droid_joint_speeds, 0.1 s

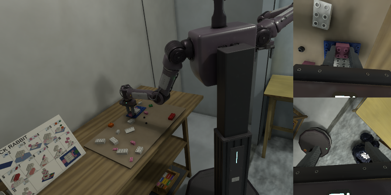R joints 0 113 -14 107 -70 18 108, 369 -491 299, 0 0 -100, 0 -100 0, 110. L joints 14 16 43 68 -41 -87 -44, 428 528 41, 0 1 -100, 64 76 1, 31. Torso joints 856. Base. Camera -957 487 864, 89 -6 -46, -15 -98 -15

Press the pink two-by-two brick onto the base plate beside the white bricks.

[-0.03, 0.00, 0.03, 0.00, -0.01, 0.00, 0.01, 0.00, -0.01, 0.05, -0.08, -0.12, 0.05, 0.12, 0.00, 0.82, 0.000, 0.000, 0.000, 0.00]
